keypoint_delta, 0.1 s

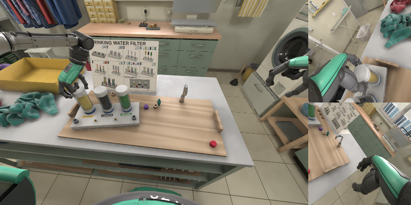R 428 263 309, -1 100 2, -39 -2 92, 44, tips 15 17 124, 24 76 125, 7 76 126, -10 40 66, -21 39 60. L -354 359 407, -1 100 1, 69 0 72, 61, tips 15 -9 125, 24 -84 126, 6 -84 126, -10 -40 66, -22 -39 60. Base. Head 7 45. Camera 1394, 0 73 68, 100 1 0

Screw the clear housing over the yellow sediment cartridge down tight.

R500500500502500497498500505t500499500m500500500r500500500l500499500 L500500500493501494506500507t500495500i500506500m500506500r500500500l500500500 B500500500
